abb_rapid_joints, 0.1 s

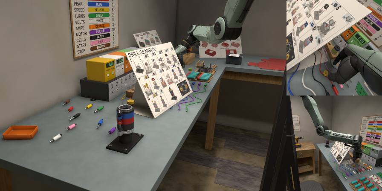R joints 61 24 64 37 -85 -86, 445 -409 80, 0 1 -100, 92 38 0, 20, tips 20 29 149, 20 83 150, 8 52 90, -13 49 79. Torso joints 819. Base. Camera 226 1009 443, 26 -91 -34, -96 -28 1
MoveAbsJ [61.3,24.4,63.6,36.9,-85.1,-85.9], vmax, fine, tool0;
g_MoveTo 19.9;
Set_thumb [19.7,28.7,148.6];
Set_index [20.1,83.3,149.7];
Set_middle [8.4,52.1,89.8];
Set_ring [-13.3,48.6,79.2];
Set_torso [818.8];
Set_base [0.0,0.0,0.0];

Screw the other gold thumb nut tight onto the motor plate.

MoveAbsJ [61.3,24.8,58.6,37.3,-80.9,-89.0], vmax, fine, tool0;
Set_thumb [19.8,29.2,148.6];
Set_index [19.9,82.7,149.7];
Set_middle [8.3,52.0,89.8];
Set_ring [-13.3,48.8,78.9];
